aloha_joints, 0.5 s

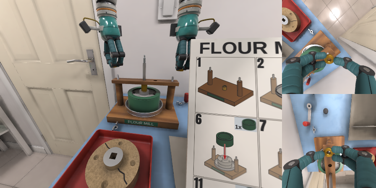R joints 120 65 -112 96 -65 71 68, 488 -239 1010, 0 -2 -100, -92 39 0, 15, tips 0 -19 130, 12 13 131, -12 14 131. L joints 111 19 -90 42 -69 87 67, 577 -14 1015, 0 -1 -100, 93 37 0, 16, tips 0 19 129, 12 -14 131, -12 -15 130. Torso joints 478. Base. Head -14 24. Camera 197 -23 1066, 88 -23 -41, -25 -97 0
[1.946, 0.326, -1.574, 0.741, -1.209, 1.518, 1.163, 0.13, 0.000, 0.019, 0.129, 0.012, -0.014, 0.131, -0.012, -0.015, 0.130, 2.092, 1.143, -1.951, 1.680, -1.142, 1.247, 1.182, 0.12, 0.000, -0.019, 0.130, 0.012, 0.013, 0.131, -0.012, 0.014, 0.131, 0.478, 0.000, 0.000, 0.000, -0.250, 0.420]

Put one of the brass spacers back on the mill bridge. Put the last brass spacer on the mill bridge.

[1.932, 0.293, -1.582, 0.729, -1.222, 1.490, 1.179, 0.01, 0.000, 0.015, 0.127, 0.012, -0.010, 0.129, -0.012, -0.011, 0.128, 2.102, 1.074, -1.970, 1.649, -1.128, 1.224, 1.208, 0.01, 0.000, -0.014, 0.127, 0.012, 0.009, 0.129, -0.012, 0.010, 0.129, 0.477, 0.000, 0.000, 0.000, -0.250, 0.420]
